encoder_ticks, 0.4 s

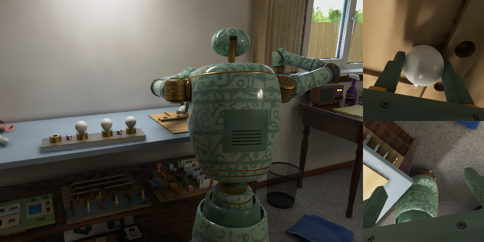R joints 137 72 -105 112 -119 125 16, 459 -370 170, 0 1 -100, -33 -94 -1, 110. L joints 97 16 -74 66 124 -137 -149, 624 136 51, -5 16 -99, -93 -37 -1, 52. Torso joints 186. Base. Camera -1224 400 522, 95 -13 -28, -13 -99 1
3611,2872,856,3327,695,3469,2228,110,3148,2225,1204,2801,3459,489,355,52,186,0,0,2048

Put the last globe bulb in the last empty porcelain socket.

3611,2872,856,3327,695,3469,2229,110,3127,2342,1254,3071,3275,642,547,42,186,0,0,2048
